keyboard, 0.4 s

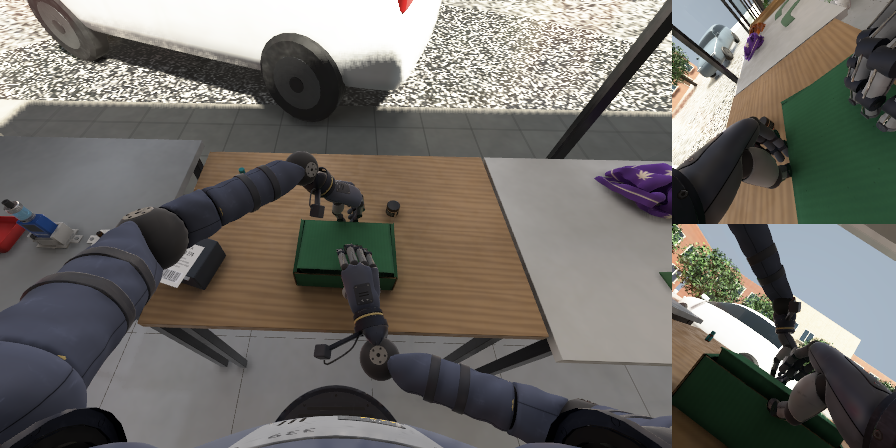R 19 606 318, -18 60 78, -11 -80 59, 42, tips 15 18 124, 21 75 125, 4 74 125, -12 76 122, -27 78 109. L 31 633 466, 0 100 2, -98 0 -17, 8, tips 14 -36 125, 21 -59 126, 4 -59 125, -12 -59 122, -27 -61 109. Base. Head 0 54. Camera 706, 0 81 58, 100 0 0

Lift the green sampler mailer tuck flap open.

R> a1 r8 s11 x27 thumb 0 1 0 L> a1 w7 k1 l1 thumb -2 1 -1 index 0 0 -1
